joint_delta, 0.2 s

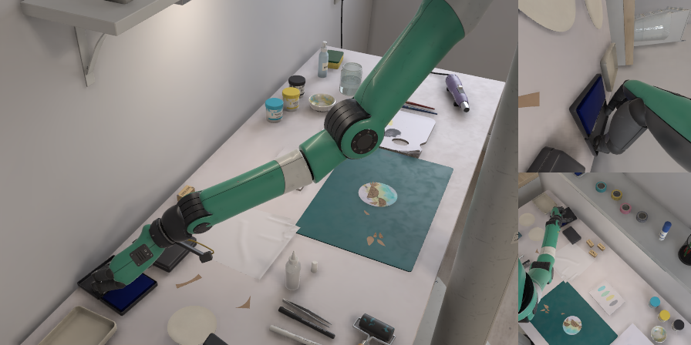R joints -90 29 44 -21 -16 -39, 135 780 23, 60 47 -65, -62 79 0, 34, tips 22 20 154, 21 96 154, 9 54 93. Camera -807 726 967, 76 -24 -60, -30 -95 0

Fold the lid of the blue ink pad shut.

R509507523589464422501t501499500i500500500m499500500
